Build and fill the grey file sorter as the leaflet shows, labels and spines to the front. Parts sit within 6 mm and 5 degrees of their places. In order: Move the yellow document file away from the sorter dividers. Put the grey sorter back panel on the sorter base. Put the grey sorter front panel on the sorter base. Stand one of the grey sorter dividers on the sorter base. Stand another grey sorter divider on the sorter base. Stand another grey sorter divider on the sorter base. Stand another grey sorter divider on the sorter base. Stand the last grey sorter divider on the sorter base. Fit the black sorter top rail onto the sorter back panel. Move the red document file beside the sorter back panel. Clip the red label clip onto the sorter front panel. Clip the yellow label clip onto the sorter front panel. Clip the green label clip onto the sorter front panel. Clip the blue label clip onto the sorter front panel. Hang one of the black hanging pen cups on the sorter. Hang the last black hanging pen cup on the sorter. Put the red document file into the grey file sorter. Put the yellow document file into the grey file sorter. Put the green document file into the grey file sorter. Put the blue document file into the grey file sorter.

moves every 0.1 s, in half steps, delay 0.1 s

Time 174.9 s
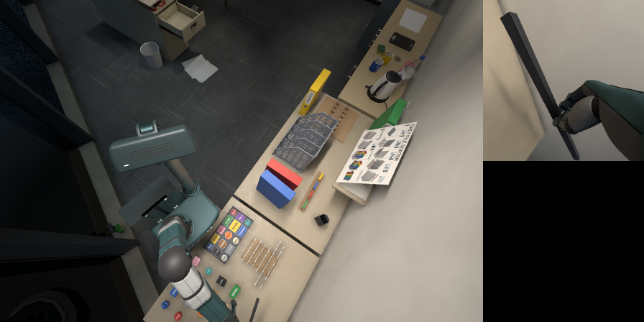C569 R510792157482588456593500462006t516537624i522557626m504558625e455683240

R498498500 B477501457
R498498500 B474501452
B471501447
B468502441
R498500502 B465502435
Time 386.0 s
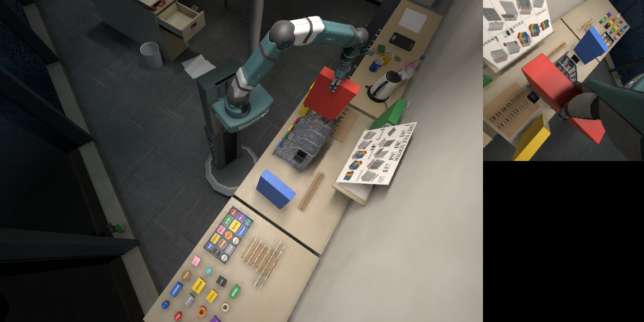C569 R635723461534579551459561433069t515551622i525636605m503633618e541647434

hold
R497490493500500502500
R498484489
R496480479500496502500
R496478469500492500500
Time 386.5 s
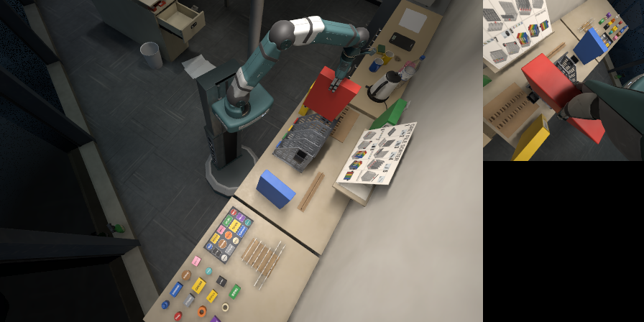C569 R635722461533579551459561432069t515551622i525636605m503633618e541647434

R494478456498490500500
R493480448498486502500
R492482444498484502500
R494482444498484500500
R494480444498486498500
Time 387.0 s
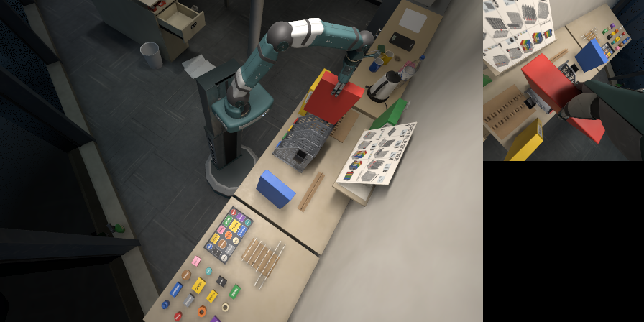C569 R633717449527580554466561428068t515551622i525636605m503633618e538645430

R494480446498488498500
R495482452498488500500
R497484461498490500500
R499490473
R497496483498498500500
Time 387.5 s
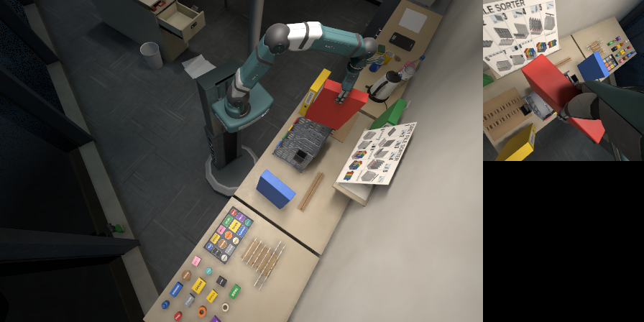C569 R632713436521579557475561425068t515551622i525636605m503633618e536644426

R498498491
hold
R498498498
hold
hold
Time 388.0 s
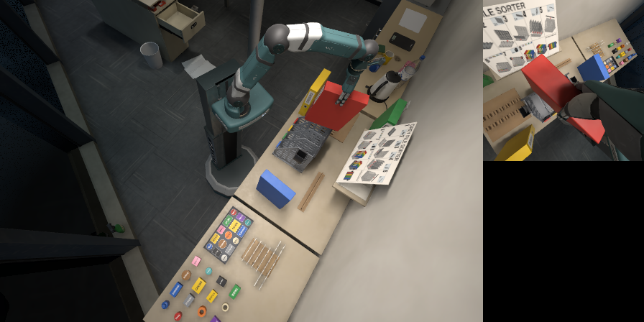C569 R632713434521579557476561424068t515551622i525636605m503633618e536644425

hold
B500500499
B498500495
B496500489
B494500482
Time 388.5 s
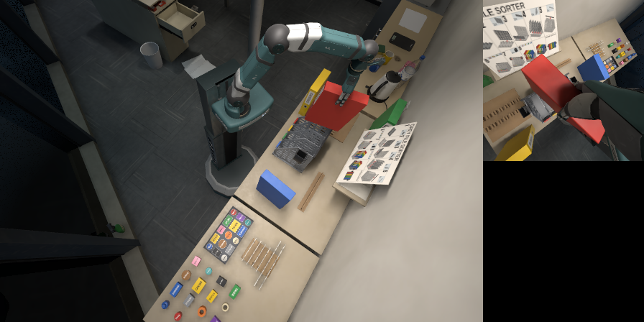C569 R632713434521579557476561424068t515552622i525636605m503633618e535644425

B492500475
B490500468
R498496498 B489500463
B487501458
B484501452
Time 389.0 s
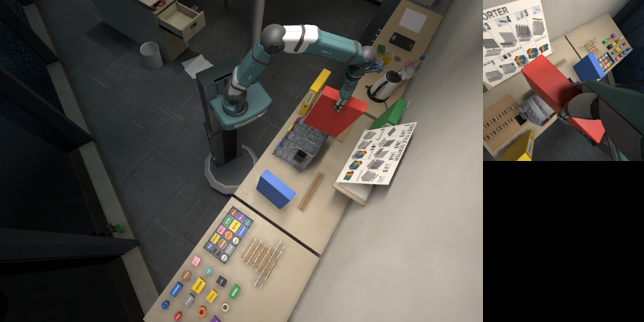C569 R628713424527579555468561427068t515552622i525636605m503633618e532644425

R496498497 B482501447
B481501443
B480501438
B479501433
B478502429
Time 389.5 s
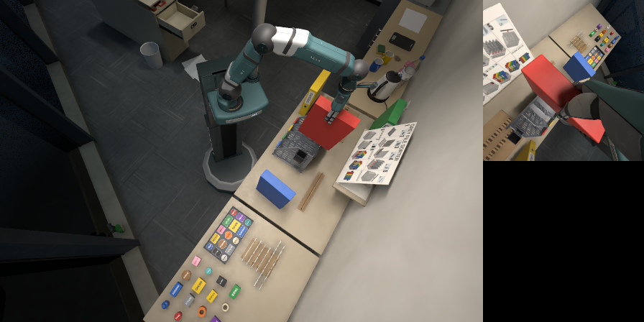C569 R618713405537579548454561435068t515552622i525636605m503633618e524644425

B476502425
B475502423
R498496500 B474502421
B474502419
B473502417
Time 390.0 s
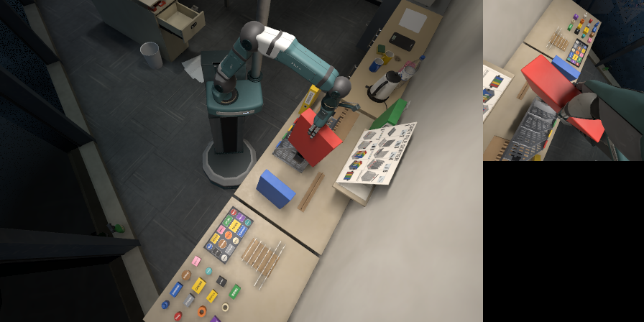C569 R600713384548579537440561448068t515552622i525636605m503633618e513644428

B472502415
R500502502500500500500t500504499m501501499 B472503414
B472503413
B472503415
B473503416
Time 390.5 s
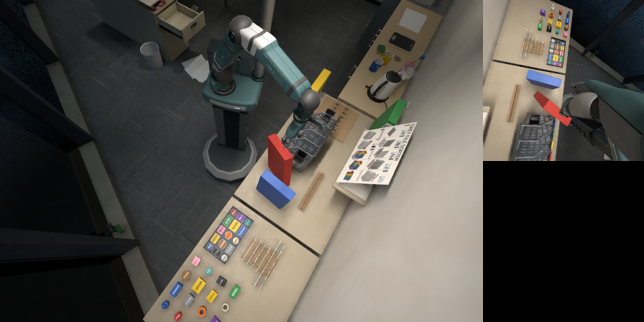C569 R568713365558579518426561472059t515560619i524634607m504633618e503644435

B473503417
B473503418
B474502420
B475502422
B475502424
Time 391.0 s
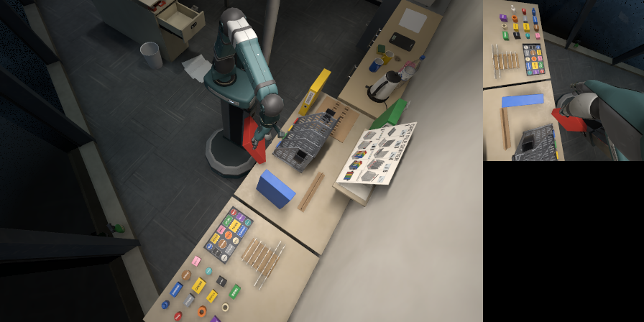C569 R536713358561579500421561497058t515560619i524634607m504633618e495644445

B476502426
B478502430
B479502435
B480502439
B482502444
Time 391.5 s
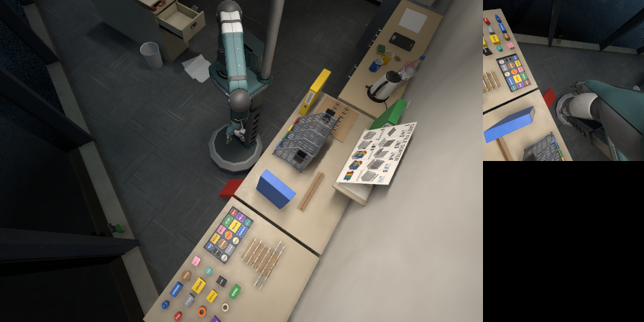C569 R507713360559579484423561518058t515560619i524634607m504633618e491644455

B484502448
R500500500 B485502453
B487502459
B489502465
B491501470
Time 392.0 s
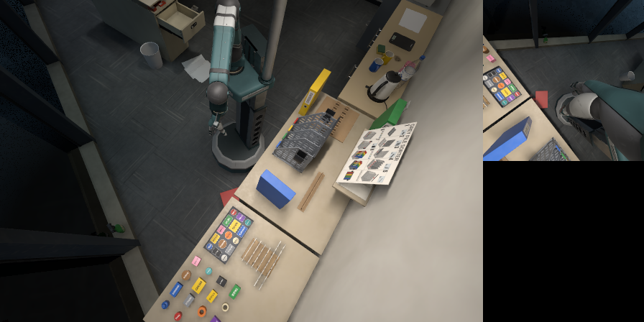C569 R490713366555579474427561531058t515560619i524634607m504633618e490644463

R500500500 B493501476
B495501482
R502500498 B497501487
hold
B497501501
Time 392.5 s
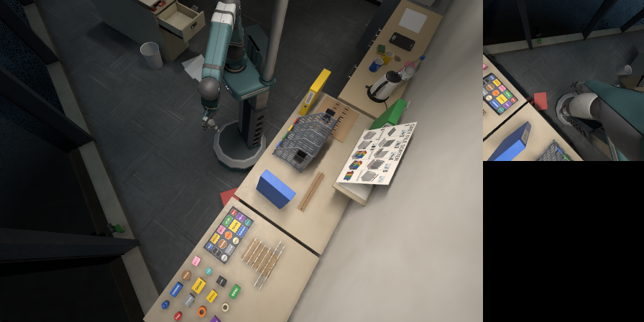C569 R481713370552579469430561538058t515560619i524634607m504633618e491644466

B491501510
B484501522
B478500536
R508498503 B472500549
B465499559
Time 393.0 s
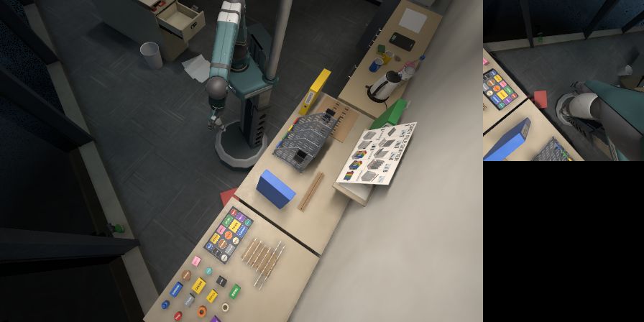C569 R491713371553579471429561535058t515560619i524634607m504633618e497644468

B460498569
R506498503 B455497577
B451496581
B446495585
B444494588
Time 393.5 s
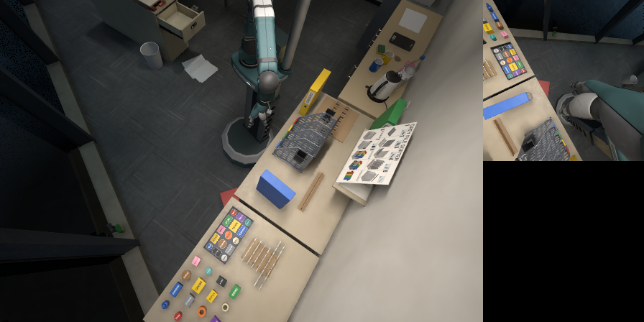C569 R541713381558579483423561519058t515560619i524634607m504633618e525644477

B442494589
B441494588
B440493588
B440493587
B442494581
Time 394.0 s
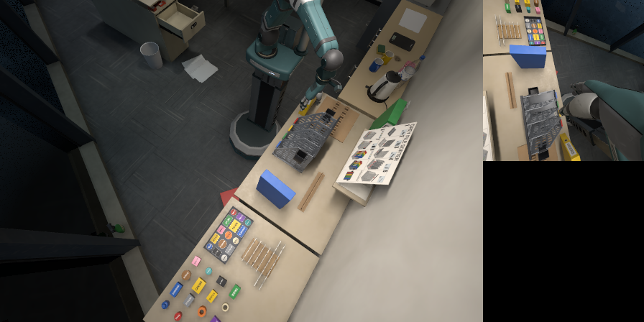C569 R603713414561579502421561494058t515560619i524634607m504633618e559644500

B444494576
B447494573
B451495566
R498500500 B456496558
B460496552
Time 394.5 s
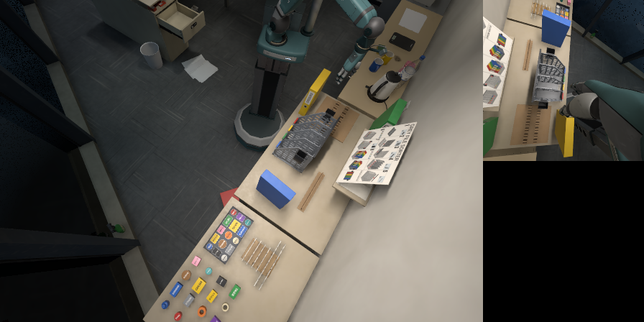C569 R651713461558579519426561471058t515560619i524634607m504633618e583644530

B466497545
B472497535
R497500495 B478498526
B485498517
R497500493 B493498508
